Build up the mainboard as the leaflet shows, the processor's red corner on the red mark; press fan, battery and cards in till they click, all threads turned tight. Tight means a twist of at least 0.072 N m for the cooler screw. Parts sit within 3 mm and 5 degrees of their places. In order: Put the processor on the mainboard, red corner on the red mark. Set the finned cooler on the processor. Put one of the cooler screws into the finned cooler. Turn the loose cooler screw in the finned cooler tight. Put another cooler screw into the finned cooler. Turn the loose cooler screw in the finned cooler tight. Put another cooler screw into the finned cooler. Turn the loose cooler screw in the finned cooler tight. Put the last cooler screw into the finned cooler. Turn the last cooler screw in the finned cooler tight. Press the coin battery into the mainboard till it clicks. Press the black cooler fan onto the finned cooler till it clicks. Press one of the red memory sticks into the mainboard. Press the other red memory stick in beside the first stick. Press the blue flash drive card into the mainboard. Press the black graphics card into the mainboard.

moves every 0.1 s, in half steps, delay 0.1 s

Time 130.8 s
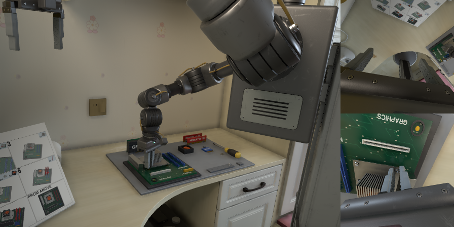C515 R484637523500600500462500407014e529544553 L422514415500600500542500591110e466441370

R500500500498366499500
R500500500498368499500
R500500500500368500500
R500500500500368500500e481466498
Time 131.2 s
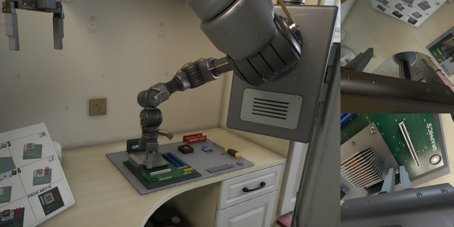C515 R484637522501600500549500413014e526539553 L422514415500600500542500591110e465441370

R500500500498368499500
R500500500498368499500
R501500498498366499500
R501500498500366500500e479466492
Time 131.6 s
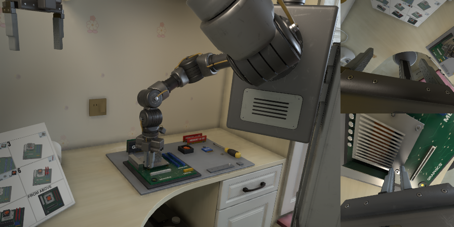C515 R484637523501600500599499484014e522532553 L421514415500600500542500591110e465441370

R500500500500368500500
R499500502498368499500
R500500500498368499500e491482496
R500500500500366500500e497494498
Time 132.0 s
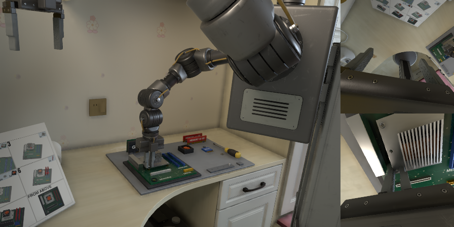C515 R484637523501600501581499558014e519527551 L421514415500600500542500591110e466442370

R500500500500368500500e503500502
R500500500500368500500e502498501
R500500500498368499500e502500501
R500500500498366499500e502502501
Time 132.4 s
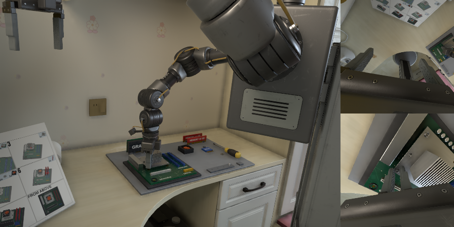C515 R484637522500600501506499600014e519527551 L422514415500600500542500591110e466442370

R500500500498366499500e503502502
R500500500500394500494
R500500500500440500500e502500501
hold
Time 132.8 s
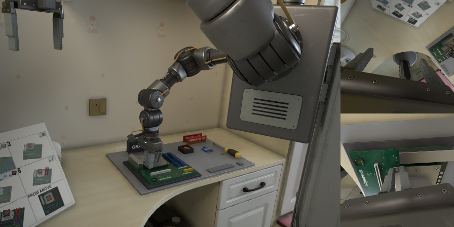C515 R484637522500600501425500566013e518526551 L421514415500600500542500591110e466441370

hold
R502500501500502500497
hold
R502500501500528500500
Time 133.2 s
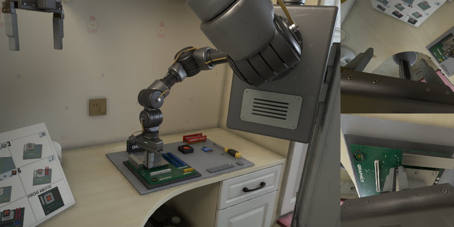C515 R484637522500600501423500564008e519527551 L421514415500600500542500591110e466441370

R502500501500574500500
R502500501500614500500
R502500501502628501500
R502500501502632501500
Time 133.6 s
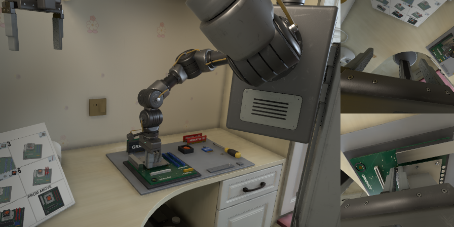C515 R484637522500600500455500589008e521530552 L421514415500600500542500591110e466441370

R500500500502634501500
R500500500500634500500
R501500498500632500500
R501500498500632500500e513526500
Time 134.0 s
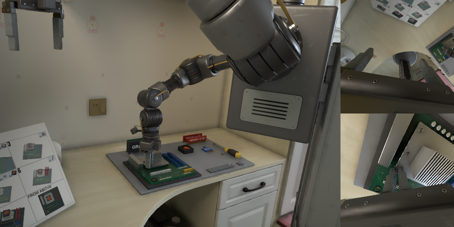C515 R484637523501600500542499591008e525537553 L421514415500600500542500591110e466441370

R501500498500634500500
R501500498500634500500
R501500498501632498500
R501500498501632498500e508518496
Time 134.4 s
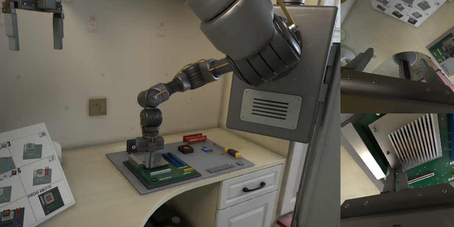C515 R484637523501600500599499512008e529544553 L421514415500600500542500591110e466441370

R501500498500632500500e504508498
R501500498500634500500e500500500
R501500498500632500500e503504500
R500500500500632500500e500500500
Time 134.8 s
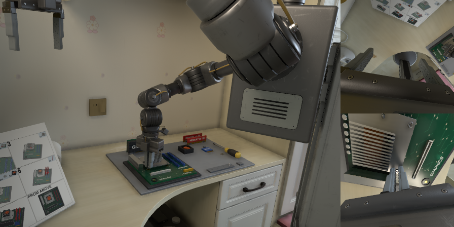C515 R484637523500600500572500430008e530545553 L421514415500600500542500591110e466441370

R500500500500632500500e500502500
R500500500500632500500e500502500
R500500500500634500500
R500500500500634500500
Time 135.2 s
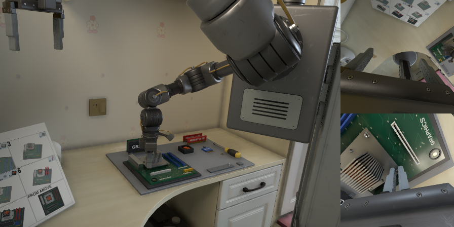C515 R484637522500600500503500400008e530545553 L422514415500600500542500591110e466442370

R500500500500634500500e510524493
R500500500500606500500
R500500500500560500500
hold
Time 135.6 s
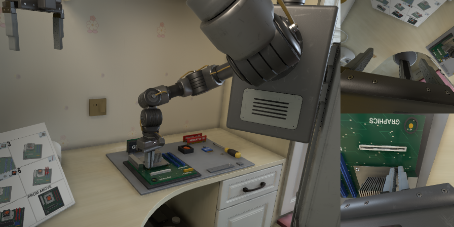C515 R484637522500600500423500436008e532550552 L422514415500600500542500591110e465441370

hold
hold
R500500500500500500506
hold
hold
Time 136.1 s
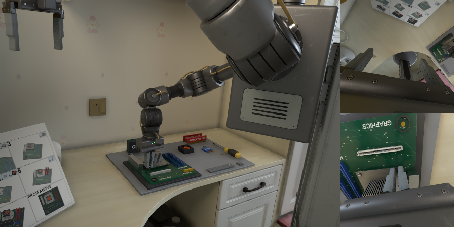C515 R484637522500600500421500439008e532550552 L421514415500600500542500591110e465441370

hold
R500500500500474500500
R500500500500428500500
R500500500500390500500
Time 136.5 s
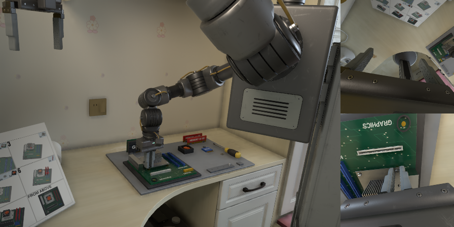C515 R484637523500600500424500435014e532549552 L421514415500600500542500591110e465441370

R501500498500376500500
R501500498500372500500e484470505
R500500500498374499500
R502500501498374499500
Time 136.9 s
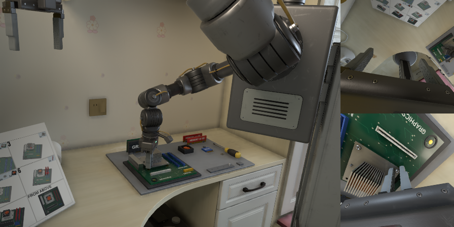C515 R484637522500600500503500400014e529543554 L421514415500600500542500591110e465441370

R500500500500374500500
R500500500500372500500e481470498
R498500499500372500500
R500500500498374499500
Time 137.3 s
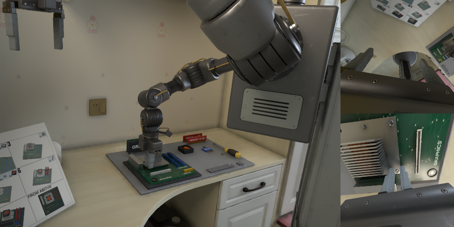C515 R484637523500600500578500437014e526538554 L422514415500600500542500591110e465441370

R500500500498374499500
R500500500500374500500e478468493
R500500500500372500500
R500500500500374500500
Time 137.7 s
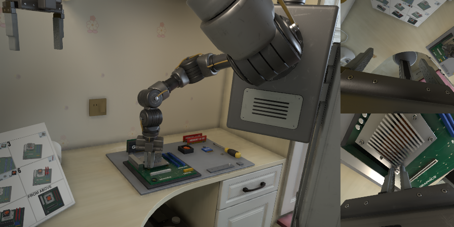C515 R484637523501600500600499507014e523534553 L422514415500600500542500591110e465441370

R500500500500374500500
R500500500500372500500
R500500500500372500500e486480492
R501500498498372499500e494492495
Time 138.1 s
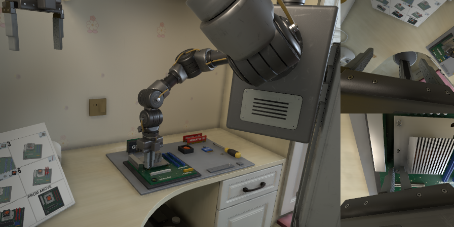C515 R484637523500600501560499580014e520528551 L421514415500600500542500591110e466441370

R500500500498374499500e500500500
R500500500498372499500e500500500
R500500500500372500500e502500501
R500500500500374500500e502500501
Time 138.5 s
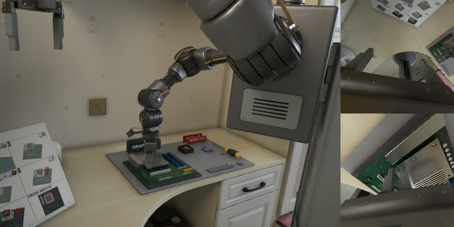C515 R484637522501600500478500598014e519527551 L421514415500600500542500591110e466442370

R500500500500372500500e500498500
R500500500500374500500e502500501
R500500500498372499500e503502502
R500500500498374499500
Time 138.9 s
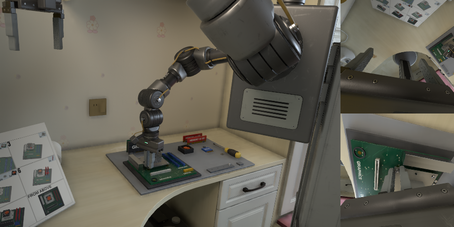C515 R484637522500600501407500537014e519527551 L421514415500600500542500591110e465441370

R500500500498374499500
R500500500500398500486
R500500500500444500500
hold
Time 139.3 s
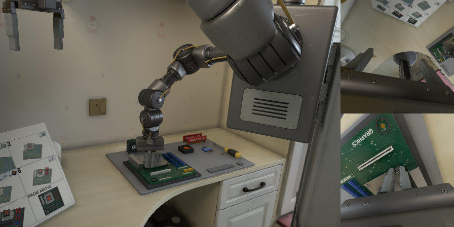C515 R484637522500600500405500469014e517524550 L421514415500600500542500591110e466441370

hold
hold
hold
hold
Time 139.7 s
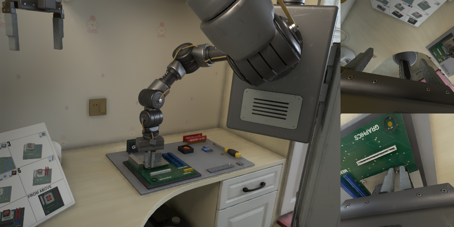C515 R484637522500600500408500461011e517523549 L421514415500600500542500591110e466441370

hold
hold
hold
R500500500500546500500
R500500500500594500500
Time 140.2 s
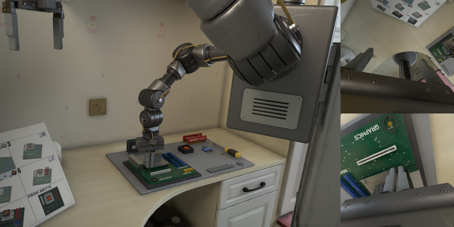C515 R484637522500600500405500469008e517524550 L421514415500600500542500591110e466441370

R500500500500622500500
R500500500502626501500
R500500500502626501500
R500500500502626501500
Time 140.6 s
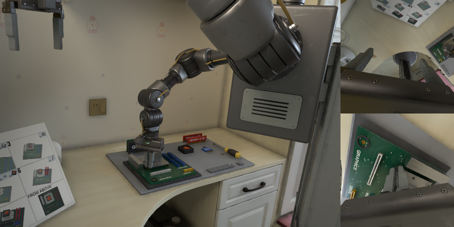C515 R484637522500600500409500541008e520529552 L421514415500600500542500591110e466441370

R500500500502624501500
R500500500502620501500
R500500500500594500500
R500500500500564500500
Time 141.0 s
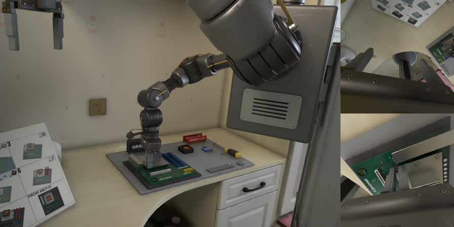C515 R484637522500600501468499595008e524535553 L421514415500600500542500591110e466441370

R500500500500546500500
R500500500500542500500
R500500500500542500500
R500500500500546500500
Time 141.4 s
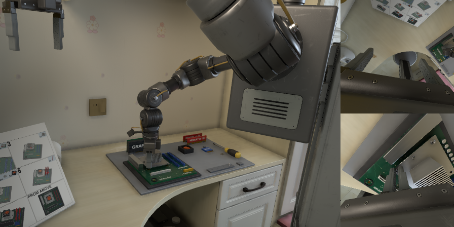C515 R484637522501600500500500600008e525538553 L421514415500600500542500591110e466441370

R500500500502572501500
R500500500502602501500
R500500500500620500500
R500500500500624500500
